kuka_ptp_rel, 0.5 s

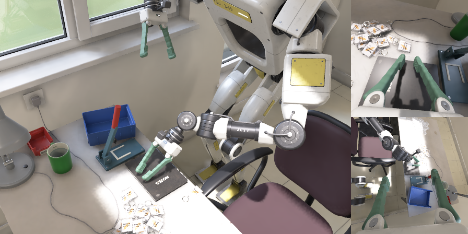R joints 116 29 -55 129 -82 -7 -91, 499 -13 374, 30 61 -73, 92 1 38, 124. L joints 67 32 -66 99 8 -63 -118, 709 185 46, 80 0 -60, 0 -100 0, 26. Torso joints 396. Camera 1146 889 1044, -48 -58 -66, -79 61 3

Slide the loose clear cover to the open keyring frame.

R: PTP_REL {A1 0.05, A2 -0.05, A3 -0.01, A4 0.05, A5 -0.03, A6 -0.01, A7 0.10}
L: PTP_REL {A1 -0.98, A2 -4.68, A3 11.48, A4 -4.78, A5 -15.54, A6 -0.76, A7 2.88}
L: GRIP(51.6)
